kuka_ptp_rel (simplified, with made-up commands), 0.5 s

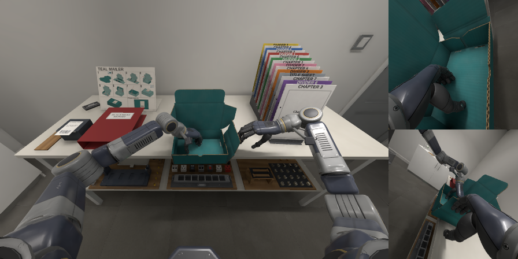R joints 52 63 -50 66 110 -98 -72, 507 -236 905, 3 42 -91, 7 90 42, 56, tips 15 11 125, 21 82 126, 4 82 125, -12 83 121, -28 85 109. L joints 25 71 -79 78 71 -60 -2, 562 6 817, 0 0 -100, -62 78 0, 60, tips 22 -7 124, 21 -83 125, 4 -81 125, -12 -85 121, -28 -87 109. Torso joints 460. Base. Head 0 41. Camera 113 -2 1330, 75 0 -66, 0 -100 0

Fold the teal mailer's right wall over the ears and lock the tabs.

R: PTP_REL {A1 -4.18, A2 -3.15, A3 -0.59, A4 7.66, A5 -3.10, A6 6.48, A7 6.84}
R: GRIP(56.2)
L: GRIP(59.1)
